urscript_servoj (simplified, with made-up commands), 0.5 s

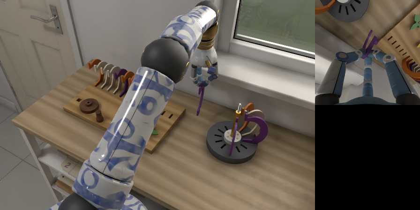R joints 4 50 17 55 -15 75 -90, 668 38 189, 3 -2 -100, -18 98 -3, 1, tips 0 -12 146, 5 4 146, -5 5 144. Torso joints 572. Base. Camera -81 -254 816, 62 39 -68, 52 -85 -2
servoj([0.0622, 0.8754, 0.2919, 0.9583, -0.2572, 1.3093, -1.5628])
rq_move(254)
set_thumb([0.000, -0.012, 0.146])
set_index([0.005, 0.004, 0.146])
set_middle([-0.005, 0.005, 0.144])
set_torso([0.572])
set_base([0.000, 0.000, 0.0000])

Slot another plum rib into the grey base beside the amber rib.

servoj([0.2364, 0.9512, 0.2923, 0.8029, -0.2718, 1.3689, -1.8441])
rq_move(225)
set_thumb([0.000, 0.010, 0.134])
set_index([-0.018, -0.010, 0.127])
set_middle([0.016, -0.009, 0.127])
set_base([0.000, 0.000, 0.0002])
